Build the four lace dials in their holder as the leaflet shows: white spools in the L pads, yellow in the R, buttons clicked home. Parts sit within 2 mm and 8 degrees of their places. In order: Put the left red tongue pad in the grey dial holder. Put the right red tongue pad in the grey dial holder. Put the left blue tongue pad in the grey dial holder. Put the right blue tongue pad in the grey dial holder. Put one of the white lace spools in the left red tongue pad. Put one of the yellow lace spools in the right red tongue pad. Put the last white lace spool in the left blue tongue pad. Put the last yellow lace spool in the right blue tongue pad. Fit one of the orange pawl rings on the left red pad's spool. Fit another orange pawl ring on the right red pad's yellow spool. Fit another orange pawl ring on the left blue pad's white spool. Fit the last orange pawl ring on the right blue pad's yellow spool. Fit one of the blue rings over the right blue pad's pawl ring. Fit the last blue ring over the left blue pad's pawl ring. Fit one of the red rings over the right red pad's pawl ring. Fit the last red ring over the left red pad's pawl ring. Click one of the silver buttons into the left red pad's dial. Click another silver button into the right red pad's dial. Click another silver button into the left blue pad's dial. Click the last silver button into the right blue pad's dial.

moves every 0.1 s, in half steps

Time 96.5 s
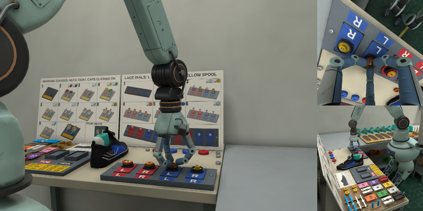C506 R507560418500600500403500525017t500484632i515508632m485508632e476423384

hold
hold
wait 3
Rt500503499i496498498m503497498
Rt500501500i499500500m501499500
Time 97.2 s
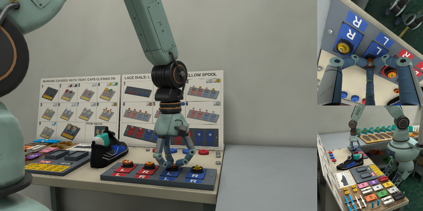C506 R507560418500600500403500525017t500484632i515508632m485508632e476423384

Rt500498500i502501500m498501500
Rt500496500i504502500m496502500
Rt500496500
Rt500497500
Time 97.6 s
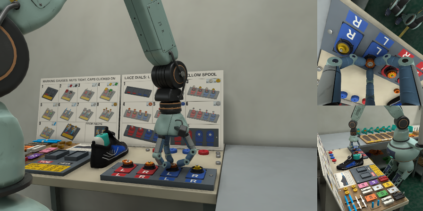C506 R507560418500600500403500525025t500480632i518510632m482510632e476423384

Ri501501500m499501500
Rt500499500
R500496502
R498488502
R489482508
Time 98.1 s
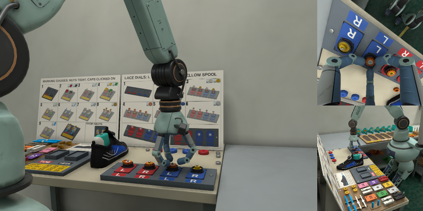C506 R507559418500600500403500525026t500479632i518510632m481510632e475423384

R472480522500502502500
R454484538501502504500
R439494553501504504500
R431502561501506506500
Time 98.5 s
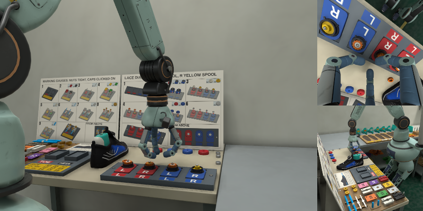C506 R496556427498600500404498528026t500479632i518510632m481510632e470421386

R427504563501504506500
R427506563503504505500
R427508562503504505500
R430510559501506506500
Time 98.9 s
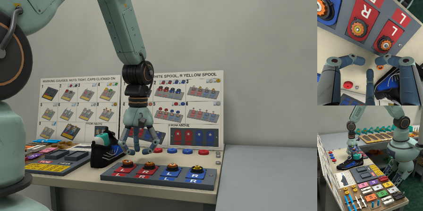C506 R480558441495600501405495531026t500479632i518510632m481510632e463424392

R441512553501504506500
R455514542503502505500
R471516526503502504500
R484514513
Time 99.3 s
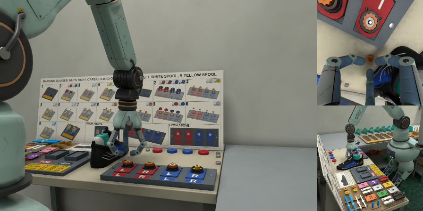C506 R471561449492600502406492533026t500479632i518510632m481510632e460428398

R493508505
hold
hold
R502506500
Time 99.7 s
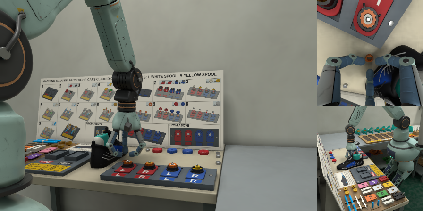C506 R470562449492600503406491533026t500479632i518510632m481510632e460429398

R502514500
R500520500
R500520500
R500516500
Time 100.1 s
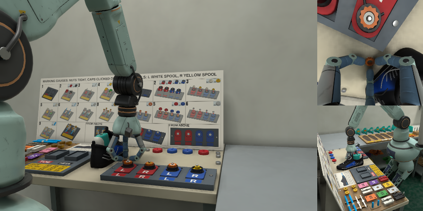C506 R470566449492600503406491533026t500479632i518510632m481510632e460431400

R500510500
hold
R500502498
hold
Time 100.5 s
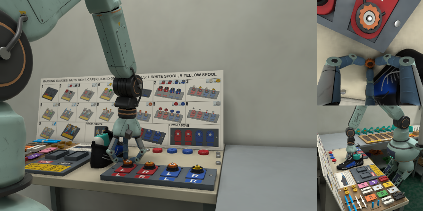C506 R470567449492600503406491533026t500479632i518510632m481510632e461432401

hold
Rt500505500i496498500m504498500
hold
Ri496498500m504498500
Rt500504500i496498500m504498500
